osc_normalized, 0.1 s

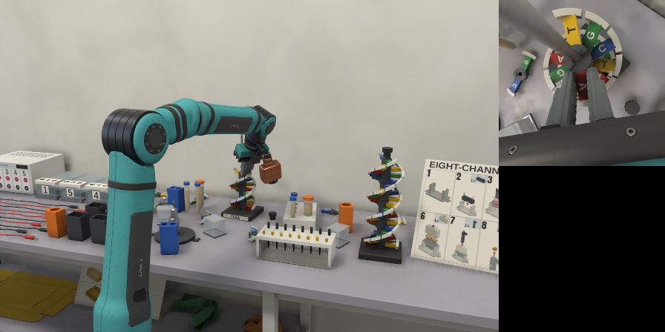R 750 141 168, 20 43 -88, 90 -43 0, 13. Base. Camera -494 -777 590, 78 57 -25, 58 -81 -1

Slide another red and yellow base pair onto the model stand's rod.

[-0.003, 0.001, -0.002, 0.000, 0.000, 0.000, 0.53, 0.000, 0.000, 0.000]
